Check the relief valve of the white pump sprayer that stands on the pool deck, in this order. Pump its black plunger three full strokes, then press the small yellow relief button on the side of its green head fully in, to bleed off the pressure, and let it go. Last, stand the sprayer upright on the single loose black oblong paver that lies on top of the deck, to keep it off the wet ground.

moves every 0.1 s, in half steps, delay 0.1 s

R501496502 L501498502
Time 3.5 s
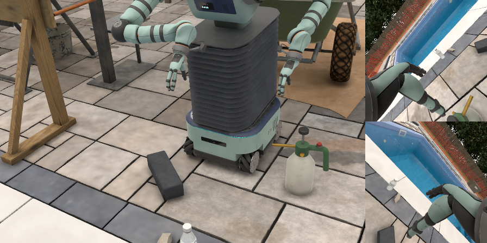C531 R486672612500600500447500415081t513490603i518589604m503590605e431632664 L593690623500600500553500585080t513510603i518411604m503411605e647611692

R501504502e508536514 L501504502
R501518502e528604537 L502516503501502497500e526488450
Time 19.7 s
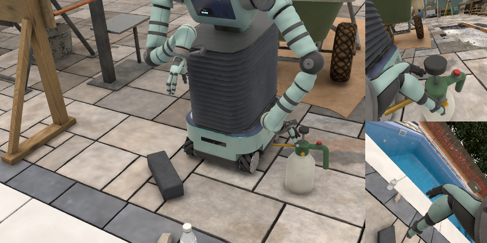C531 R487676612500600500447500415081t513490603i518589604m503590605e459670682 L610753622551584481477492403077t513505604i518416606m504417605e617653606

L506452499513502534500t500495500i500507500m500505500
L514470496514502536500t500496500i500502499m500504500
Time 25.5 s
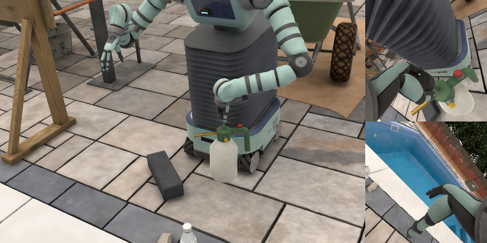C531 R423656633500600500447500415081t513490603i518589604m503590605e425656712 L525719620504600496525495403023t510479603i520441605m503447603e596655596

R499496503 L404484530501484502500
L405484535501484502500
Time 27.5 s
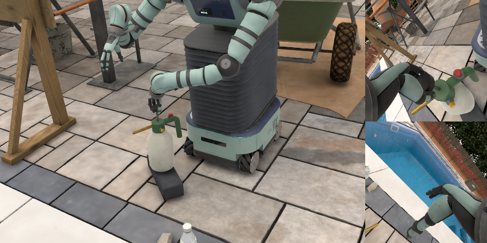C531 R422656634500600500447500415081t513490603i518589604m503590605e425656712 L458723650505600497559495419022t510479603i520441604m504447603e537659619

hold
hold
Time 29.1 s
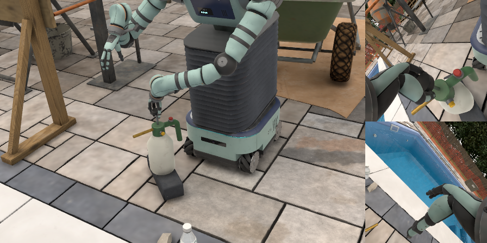C531 R423655634500600500447500415081t513490603i518589604m503590605e425656712 L458728651507600495559492419024t509480604i520441605m503447603e534658621

Lt501501500i501498500m500498500
Lt501502500i501497500m500497500
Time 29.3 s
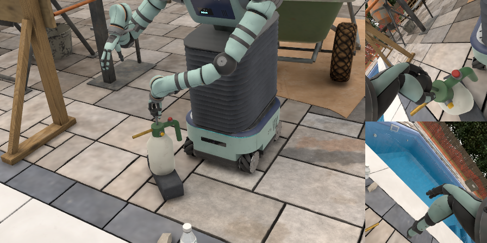C531 R423656634500600500447500415081t513490603i518589604m503590605e425656712 L458729651507600495559492419026t510481604i520440604m503446603e534658621

Lt501506500i500495501m500494501
Lt502512500i499489501m500488501
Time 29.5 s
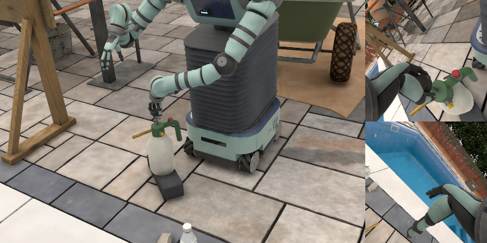C531 R423656634500600500447500415081t513490603i518589604m503590605e425656712 L458729651507600495559492419029t510483604i521437605m503443603e534658621

L502498499t502513501i498486501m500484502
Li498490500
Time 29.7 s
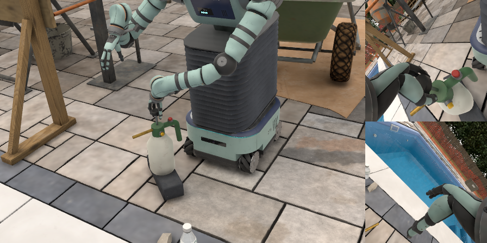C531 R423656634500600500447500415081t513490603i518589604m503590605e425656712 L458729651507600495559492419046t511490604i520429606m503435604e534658621

Li498497500
Lm500497500
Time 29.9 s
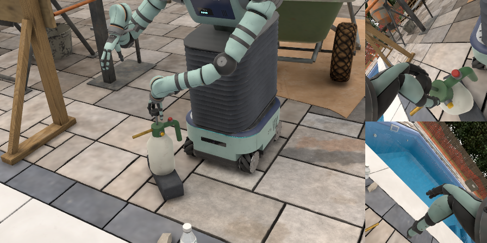C531 R423656634500600500447500415081t513490603i518589604m503590605e425656712 L458729651507600495559492419056t512495604i519425605m503428605e534658621

hold
hold
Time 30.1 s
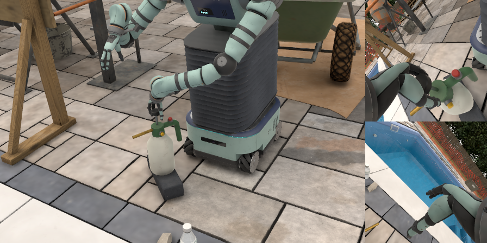C531 R423656634500600500447500415081t513490603i518589604m503590605e425656712 L458729651507600495559492419056t512496604i518426606m503427605e534658621

hold
hold
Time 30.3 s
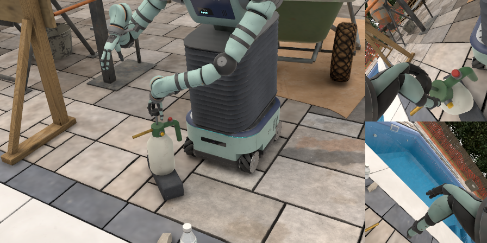C531 R423656634500600500447500415081t513490603i518589604m503590605e425656712 L458729651507600495559492419056t512496604i518426606m503427605e534658621

L503488501t501505500i500495500m500494500
L501472502t501510500i500489500m500488500
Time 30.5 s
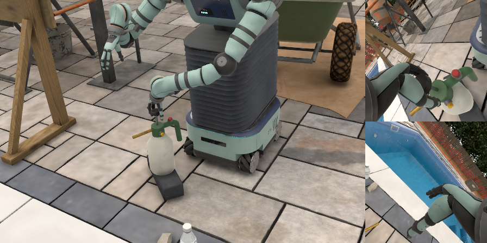C531 R423656634500600500447500415081t513490603i518589604m503590605e425656712 L458728650507600495559492419058t512496605i518425606m503426605e534658621

L499456503t501514499i500488499m500484500
L498444501i500490499m500489500
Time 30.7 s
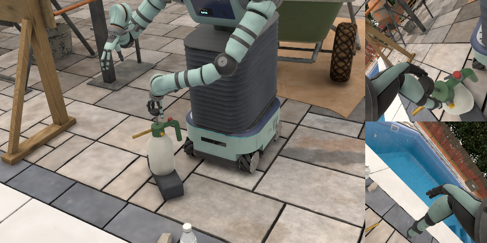C531 R423655634500600500447500415081t513490603i518589604m503590605e425656712 L458724651507600495559492419075t513505605i518416606m503416606e535657618

L498430504t500506499i500494499
L496418505
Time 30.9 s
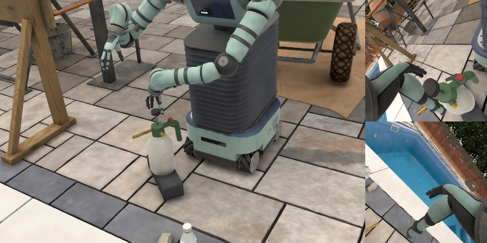C531 R423655634500600500447500415081t513490603i518589604m503590605e425656712 L457717651507600495559492419080t513510603i518412604m503411606e535656615

L496422505
L498440504
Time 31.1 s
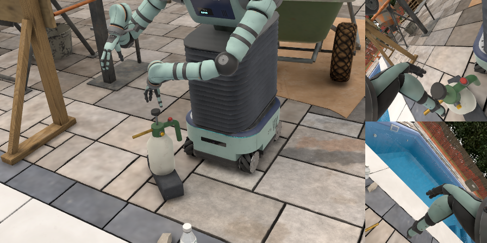C531 R423655634500600500447500415081t513490603i518589604m503590605e425656712 L456708651506600495559492419080t513510603i518412605m503411605e534653612

L499462503
L500482500
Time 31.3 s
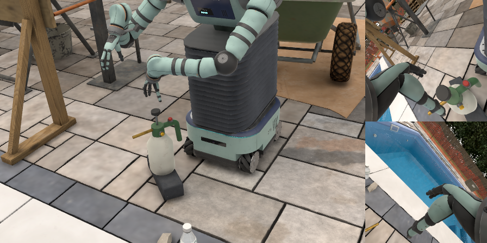C531 R423655634500600500447500415081t513490603i518589604m503590605e425656712 L456704652507600495559492419080t513510603i518412605m503411605e533652611

hold
hold
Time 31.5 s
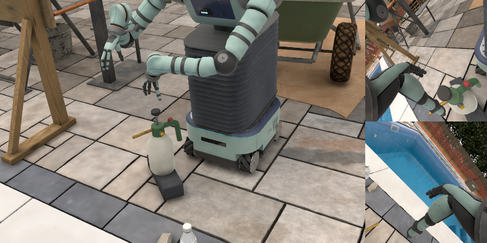C531 R423656634500600500447500415081t513490603i518589604m503590605e425656712 L456704652507600495559492419080t513510603i518412605m503411605e533651610

L503496501
hold
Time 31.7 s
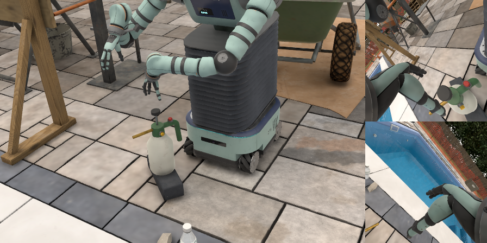C531 R423655634500600500447500415081t513490603i518589604m503590605e425656712 L456704652507600495559492419080t513510603i518412605m503411605e533651610

hold
hold
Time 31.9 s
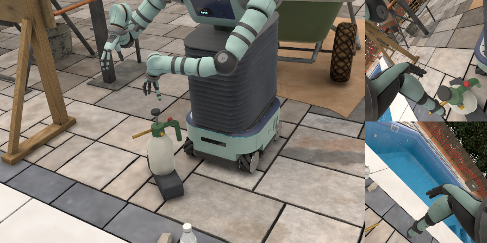C531 R423655634500600500447500415081t513490603i518589604m503590605e425656712 L456704652507600495559492419080t513510603i518412605m503411605e533651610

hold
hold
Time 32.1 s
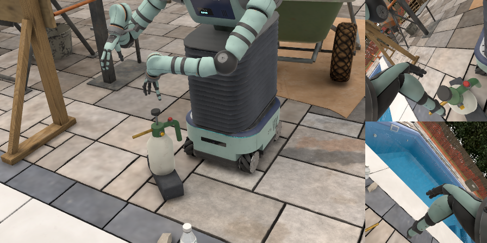C531 R423655634500600500447500415081t513490603i518589604m503590605e425656712 L456704652507600495559492419080t513510603i518412605m503411605e533652610

hold
hold
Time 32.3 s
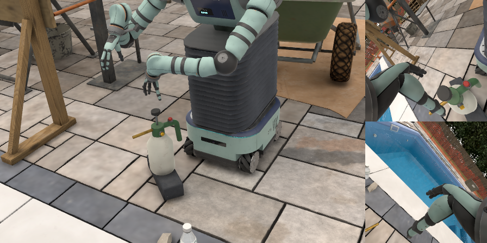C531 R423655634500600500447500415081t513490603i518589604m503590605e425656712 L456704652507600495559492419080t513510603i518412605m503411605e533652610

hold
hold
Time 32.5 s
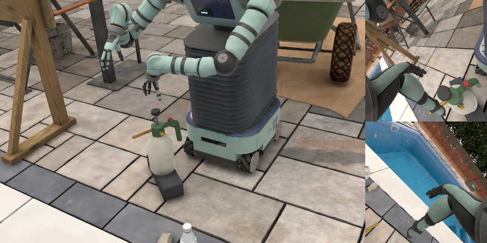C531 R423655634500600500447500415081t513490603i518589604m503590605e425656712 L456704652507600495559492419080t513510603i518412605m503411605e533652610

hold
hold
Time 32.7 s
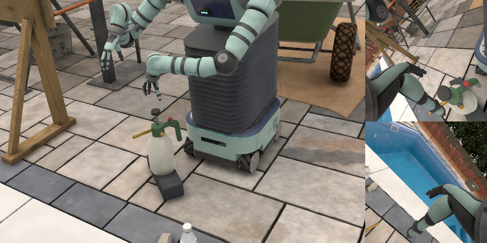C531 R423655634500600500447500415081t513490603i518589604m503590605e425656712 L456704652507600495559492419080t513510603i518412605m503411605e533652610

hold
hold
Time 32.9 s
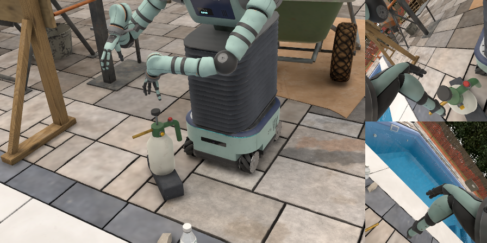C531 R423655634500600500447500415081t513490603i518589604m503590605e425656712 L456704652507600495559492419080t513510603i518412605m503411605e533652610

done
